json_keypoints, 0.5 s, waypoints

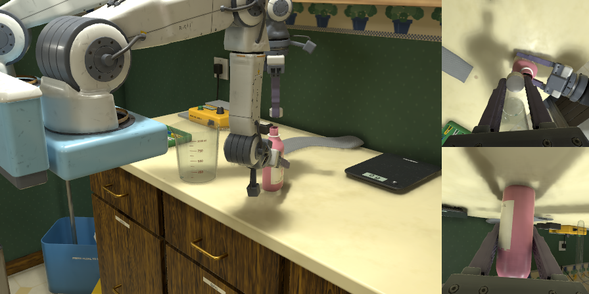R 817 -67 960, 81 37 -45, -42 91 0, 47. L 820 -60 1096, 4 -1 -100, -70 -72 -2, 31. Camera -28 -849 1399, 61 72 -33, 76 -65 -1
{"right": {"points": [719.8, -111.7, 1013.6, 831.2, -97.2, 959.7, 803.1, -36.3, 959.7]}, "left": {"points": [815.3, -58.6, 1216.2, 802.0, -78.0, 1095.8, 837.3, -41.6, 1096.7]}}

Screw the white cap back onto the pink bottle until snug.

{"right": {"points": [719.8, -112.0, 1013.3, 829.9, -94.6, 959.5, 804.4, -39.3, 959.5]}, "left": {"points": [801.3, -72.2, 1204.7, 785.0, -88.0, 1084.7, 817.5, -56.6, 1084.6]}}
